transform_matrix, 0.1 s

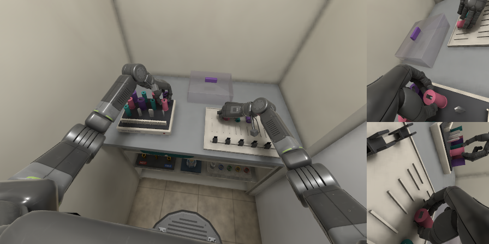R 630 -127 30, 55 2 -84, -3 100 0, 28, tips 15 23 125, 24 67 126, 7 66 126, -10 40 66, -21 39 60. L 610 197 111, -1 -1 -100, -77 63 0, 24, tips 14 -25 124, 24 -64 125, 6 -64 125, -10 -43 56, -22 -42 51. Base. Head 9 51. Camera 68 13 643, 62 10 -78, 16 -99 0
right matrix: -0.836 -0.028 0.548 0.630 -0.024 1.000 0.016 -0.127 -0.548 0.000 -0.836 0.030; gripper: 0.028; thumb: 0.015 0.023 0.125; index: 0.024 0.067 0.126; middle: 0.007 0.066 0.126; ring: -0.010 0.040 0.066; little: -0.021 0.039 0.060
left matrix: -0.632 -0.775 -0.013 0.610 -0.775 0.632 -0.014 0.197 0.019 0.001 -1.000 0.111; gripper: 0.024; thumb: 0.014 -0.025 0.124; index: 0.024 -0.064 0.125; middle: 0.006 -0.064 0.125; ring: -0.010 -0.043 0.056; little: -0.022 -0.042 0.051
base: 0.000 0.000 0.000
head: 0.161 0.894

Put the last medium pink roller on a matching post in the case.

right matrix: -0.836 -0.028 0.548 0.630 -0.024 1.000 0.015 -0.127 -0.548 0.000 -0.836 0.030; gripper: 0.010; thumb: 0.017 0.048 0.118; index: 0.023 0.057 0.123; middle: 0.006 0.058 0.122; ring: -0.010 0.040 0.063; little: -0.021 0.039 0.057
left matrix: -0.632 -0.775 -0.010 0.609 -0.774 0.633 -0.014 0.197 0.017 -0.001 -1.000 0.107; gripper: 0.010; thumb: 0.014 -0.027 0.123; index: 0.024 -0.063 0.125; middle: 0.006 -0.064 0.124; little: -0.021 -0.041 0.051
head: 0.158 0.894
